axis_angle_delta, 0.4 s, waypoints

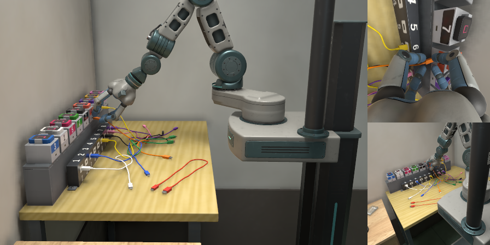R 628 -70 131, 71 3 -70, 53 -68 51, 26, tips 0 -22 157, 23 0 158, 0 22 158, -23 0 158. Base. Camera 267 1257 479, 5 -96 -27, -100 -5 0

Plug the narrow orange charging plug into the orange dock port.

position: -0.2 -0.3 -0.5; rotation: 0.01 0.01 1.00 2.4; gripper: 1.4; thumb: 0.0 0.7 0.0; index: -0.8 0.0 0.0; middle: 0.0 -0.7 0.0; ring: 0.7 0.0 0.0
base: 0.0 0.0 0.0
